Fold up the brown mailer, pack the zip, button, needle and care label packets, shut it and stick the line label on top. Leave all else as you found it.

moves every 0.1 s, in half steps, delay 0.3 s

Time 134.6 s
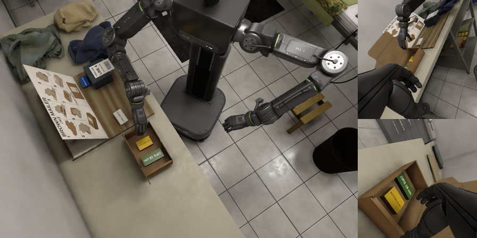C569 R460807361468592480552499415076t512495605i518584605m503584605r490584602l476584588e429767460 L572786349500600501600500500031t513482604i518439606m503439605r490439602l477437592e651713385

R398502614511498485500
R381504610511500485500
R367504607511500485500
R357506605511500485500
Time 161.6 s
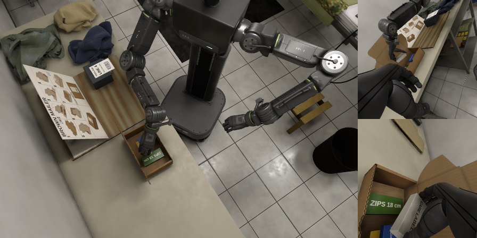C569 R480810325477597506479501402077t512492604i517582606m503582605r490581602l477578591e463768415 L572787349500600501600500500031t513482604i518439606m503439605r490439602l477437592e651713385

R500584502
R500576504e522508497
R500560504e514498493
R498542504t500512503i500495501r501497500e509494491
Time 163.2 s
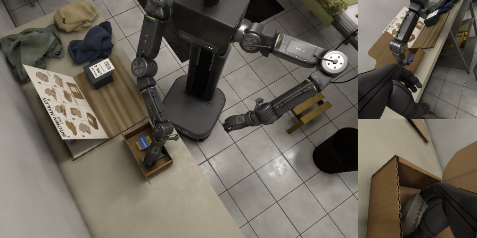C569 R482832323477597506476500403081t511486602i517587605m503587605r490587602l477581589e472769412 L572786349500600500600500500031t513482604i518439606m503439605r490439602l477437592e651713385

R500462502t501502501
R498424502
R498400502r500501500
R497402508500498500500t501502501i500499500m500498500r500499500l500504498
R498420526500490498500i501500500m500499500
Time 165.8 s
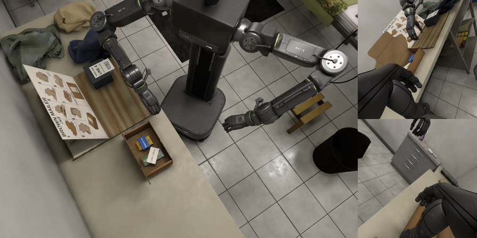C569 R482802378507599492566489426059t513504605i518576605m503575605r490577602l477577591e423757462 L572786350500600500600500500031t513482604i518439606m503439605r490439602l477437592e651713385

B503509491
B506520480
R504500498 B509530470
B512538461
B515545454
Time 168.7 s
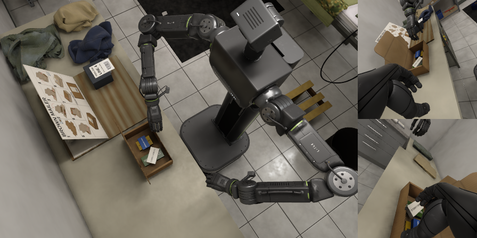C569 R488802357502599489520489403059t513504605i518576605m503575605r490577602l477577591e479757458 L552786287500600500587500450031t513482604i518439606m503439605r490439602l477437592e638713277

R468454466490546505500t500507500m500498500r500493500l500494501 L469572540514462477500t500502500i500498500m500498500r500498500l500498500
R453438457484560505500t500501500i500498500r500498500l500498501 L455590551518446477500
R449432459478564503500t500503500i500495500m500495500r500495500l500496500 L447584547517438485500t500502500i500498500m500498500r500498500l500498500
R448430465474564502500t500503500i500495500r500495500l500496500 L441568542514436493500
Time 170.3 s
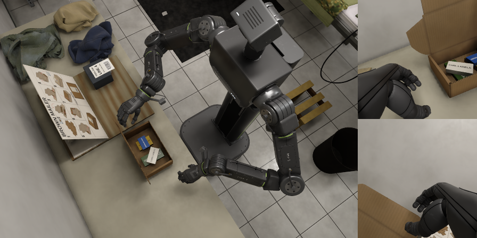C569 R457764339473578444429445456026t513520605i517558605m503559605r490560602l476561592e486773443 L517810303471590532574500568040t513487604i518434606m503434605r489434602l477432592e622774289

R493534480t500499500i500501500e509512485 L468486500516450527500
R497522492e507508492 L447510515511468517500
R498510498498500500500e504504496 L426536527505484508500
L430552529
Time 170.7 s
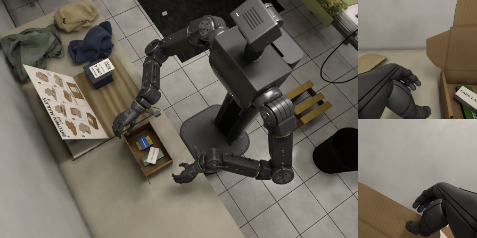C569 R454771331473578444429444457026t513520605i517558605m503558606r490560602l477561592e487776437 L510808301445579527545501589042t512488604i518434606m503434605r489433602l477432592e619786302

L453552521
L479544513
Rt500503500i500498500m500496500r500498500l500497500 L496534506e494504506
R506498500t500505500i500496500m500494500r500495500l500495500 L502520502
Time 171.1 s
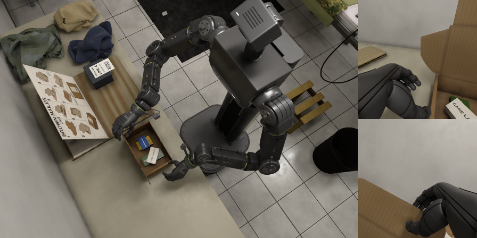C569 R453772330473578443429444457026t513520604i517559605m503558606r490560602l476561592e487776437 L498816305441577525539499592042t512488604i518434606m503433605r489433602l477432592e608793311

Rt500505500i500496500
Rt500505500i500495500m500494499r500495500l500494500
Rt500504500i500495500m500494499r500495500l500494500 Lt497499500
Rt500504500i500495500m500494500l501494500 Lt496499500
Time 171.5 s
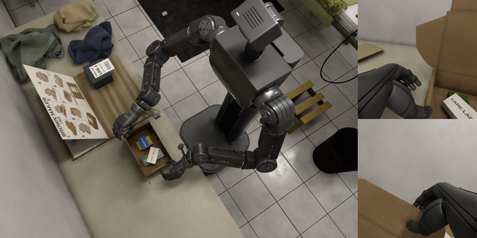C569 R454772330473578443429444457018t513524605i517555605m503553606r490556602l476557592e487776437 L497820306441576525539500592042t515489604i518434606m503433605r489433602l477432592e608794312

Rt500505500i500495500m500495500r500495500l501494500
Rt500505500i500495500m500495500r500495500l500494500
Rt500505500i500495500m500495500l500494500 Lt495499500
Rt500502500i500495500r500495500
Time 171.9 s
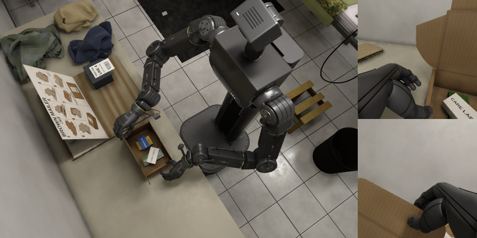C569 R454772330473578443429444457006t513529605i517549605m503546605r490550602l477549592e487776437 L497820306441576526539499592042t515489604i518434606m503433605r489433602l477432592e608794312

Rt500509497i500496498m500499499r500493500l501498499 Lt494499500
Rt502523490i499490495m501496497l501498499
Rt504535480i499484491m501493495l501498499 Lt494499500
Rt505535478i499483491m501491494 Lt494498500
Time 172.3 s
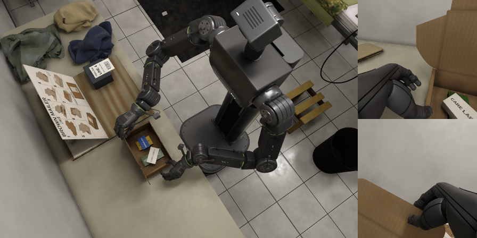C569 R454772330473578443429444457003t513529605i518546606m503543605r490545602l477545592e487776437 L497820306441576526539499592042t514488605i518434606m503433605r489433602l477432592e608794312

Rt505534480i499483492m500490495r501494497
Rt504532480 Lt493498499
Rt504532481
Lt493499499
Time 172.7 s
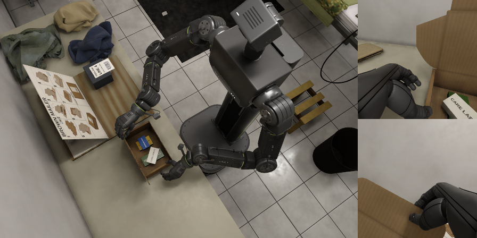C569 R454772330473578444429444457000t514534604i517545604m505543605r490542603l477545592e487776437 L497820306441576526539499592042t514488605i518434606m503433605r489433602l477432592e608794312

hold
Lt493499499
hold
Lt492499500
R500496500 Lt492499500
R500496498
Rt502533480i497482491m503491494
R502496498
R502496500 Lt492500499
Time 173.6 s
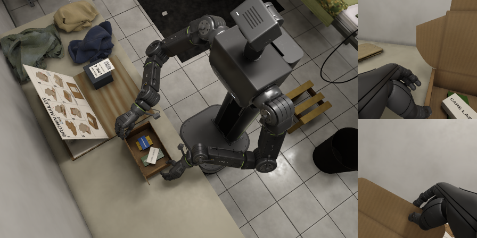C569 R453772330473578443429444457000t514533604i520545605m502542605r490541602l477544592e487776436 L497819306441576526539499592041t513487605i518434606m503433605r489433602l477432592e608794312

hold
hold
R523504514489502519500
R542508527478502537500 Lt491500499
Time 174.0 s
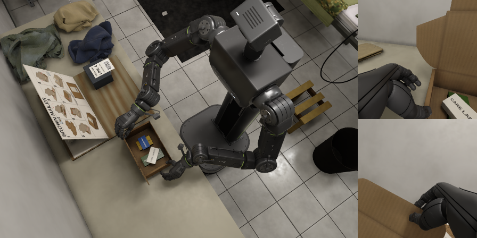C569 R453772330473578444429444457000t513534604i516545605m501542605r490541602l477544592e487776436 L497819306441576526539499592042t513488604i518434606m503433605r489433602l477432592e608794312

R550516529471502546500
R541522523471502544500e586562536
R527530512475502540500
R516538505478502535500 Lt492500500
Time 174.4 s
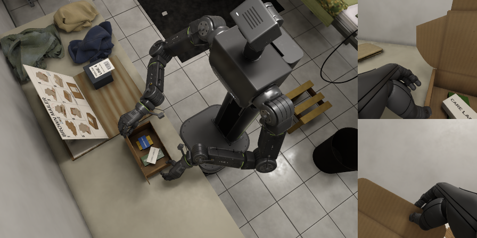C569 R458773333461566436440429463000t513534604i516545605m501542604r490541602l477544592e495783442 L497819306441576526539499592042t513488604i518434606m503433605r489433602l477432592e608794312

R502548498480500531500t502531481m503490494r501494497l500498499
R492558493482500529500e600552471 Lt492501500
R483570487486502523500t502528483i500481490m503488492r501492496l500497499e579538461
R477576482491502517500t504530481m503490494r501493497l501498499e530516468 Lt491502499
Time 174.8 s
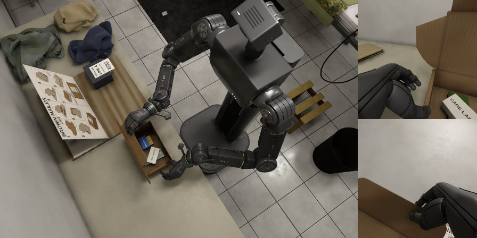C569 R461776335447545428458413475000t513536603i516546605m501543605r490542603l477545592e509792444 L497819306440576525539500592041t513487605i518434606m503433605r489433602l477432592e607794312

R473572480493500514500t505531481i500483492e481494477
R473560480493498510500t506533479i500487493m500490495l500499500 Lt491502499
R481544485496498504500
Rt504526486i500489495m498489495r501491496l500499500
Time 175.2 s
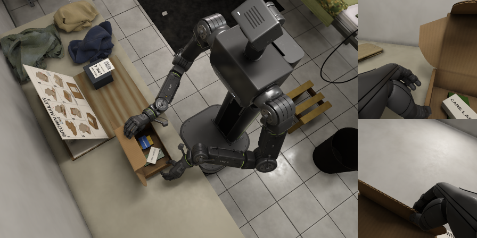C569 R457786333441532426472406482000t512534604i517543604m506545605r489546604l477544591e516795439 L497819306440576525539499592041t513487605i518434606m503433605r489433602l477432592e607794312

R504508500505500486500t503509497i503495498m501494497r501495498l501499499
R514490507511500479500t502499500i502499500m504498499r501498499l501500500
R521474511514500473500t501498500i501500500m503499499r501499499l501500499e581532491
R523460514514500473500t501500500i500499500m502498499r500498499l501499499e554520500
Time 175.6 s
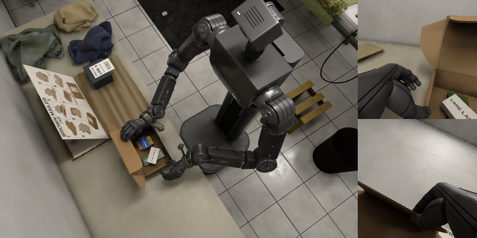C569 R455789331440530426473405483001t511533604i516546605m505549606r488550605l476546592e512794437 L497819306440576526539499592042t512488605i518434606m503433605r489433602l477432592e607794312

R523456512512498475500t501500500i501500500m501499499r500499500l500501500e491494521
R521460509514498473500t500499500i500502500m501501500r500502500l500502500e435472540 L502504498
R521464513516498473500t500491500i500510500m500508499r501507499l501508500e421462541 L509490487
R525464520516498475500t500495500i500507500m499503499r501504499l500505500e432464536 L520472471t492501499
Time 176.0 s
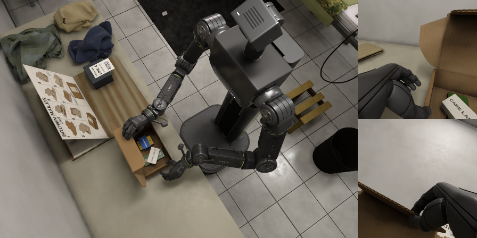C569 R458783333445543428460411477003t512531604i517545605m507548606r489548604l477546591e520797438 L497819306440576526539499592042t513488605i518434606m503433605r489433602l477432592e607794312

R532460530513498481500t500493501i501509501m498505500r500507499l500507500e449468537 L529456456
R535456542509498485500t500493500i501509501m498506500r500508499l500508500e463472542 L533446452t500501500i500502500m500502500r500502500l500501500
R511470571500502472500m498506500r500507499l500509500e476470565 L511446453504510506500t506495500i500504499l500502500
R477490599489504451500t500496500m498504499e482460589 L483446453509520511500t507499501i500502500m500501500r500501500l499500500
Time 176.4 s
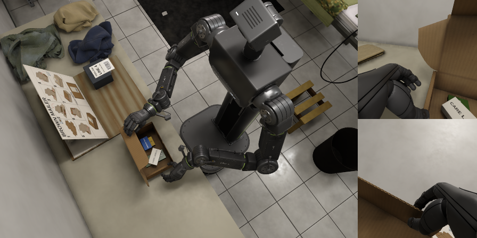C569 R463776337454558433447421468017t512525604i517553605m506554606r489555603l477554592e508791445 L500815300441577525539500592043t505489604i518434606m503433605r489433602l477432592e610792308

R450506619482508437500m498502500r500501500e487446611 L465438446513524517500t505495500i500503500m500503500r500503500l500504500
R440514624481508431500 L460428437515522523500t503496500m500501500r500505500l500505500
R440530594484506433500 L465412430514518529500t502485498i499508499m500504500
R440548554488504435500 L471402424514514531500t501497500i500503500l500502500
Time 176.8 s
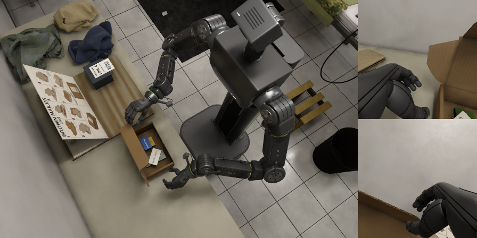C569 R461774352468565431429435473027t512519604i518559605m504559605r490561602l477561592e504784460 L498806293440572534547498588039t511487604i518437605m503435605r489435602l477433592e611785297

R436556526490504439500 L484424441511508523500t501495500i500504500l500501500
R431554519488506441500 L492458467t501486496i500508498m500506499
R426544527484510443500 L499486490t500501501i500499500m500501500
R424532535480516445500
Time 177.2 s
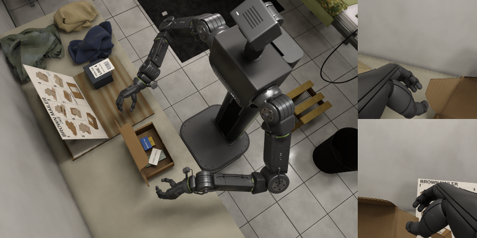C569 R451782364493566426408467479028t512519604i518559605m503560605r489560602l477561592e501774472 L492790281433558546556499583027t513480604i518442605m503439605r489440602l477437592e609775286

R442518530485514459500
R469506518
R492500505496504494500 Lt500502500
R502498500
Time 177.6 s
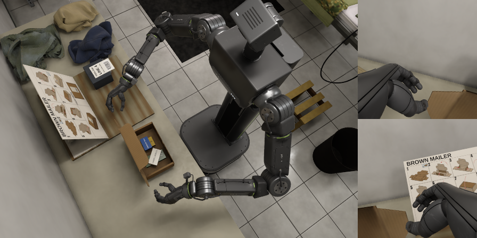C569 R438788369509557419401498488028t512519604i518560605m503560605r489560602l477561592e496769473 L491788280432557546556499583026t513479605i518441605m503440605r489440602l477438592e609774286

hold
hold
hold
L504498502
